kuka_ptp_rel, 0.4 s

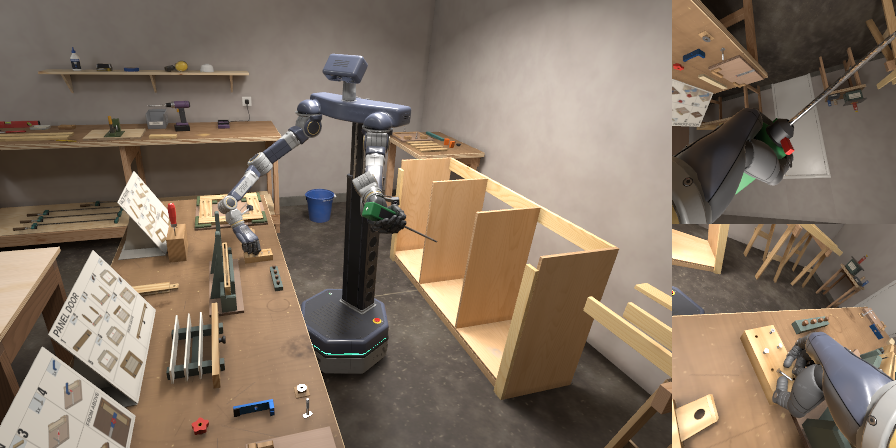R joints 16 56 -78 33 102 -66 -94, 547 -73 26, -1 0 -100, -13 99 0, 6, tips 18 32 106, 18 63 108, 6 44 74, -10 40 66, -21 39 60. L joints 38 54 -5 67 -30 -50 -125, 572 701 456, 25 90 36, -50 -20 84, 0, tips 16 -36 120, 20 -50 122, 5 -43 120, -12 -44 119, -29 -57 109. Torso joints 665. Base. Camera 1454 1281 924, -66 -62 -42, -69 72 3

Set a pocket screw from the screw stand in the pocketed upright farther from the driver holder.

R: PTP_REL {A1 -0.53, A2 -0.31, A3 0.39, A4 -1.08, A5 0.17, A6 0.10, A7 -1.38}
R: GRIP(6.8)
L: PTP_REL {A1 -0.04, A2 0.04, A3 -0.01, A4 -0.10, A5 -0.07, A6 0.02, A7 0.07}
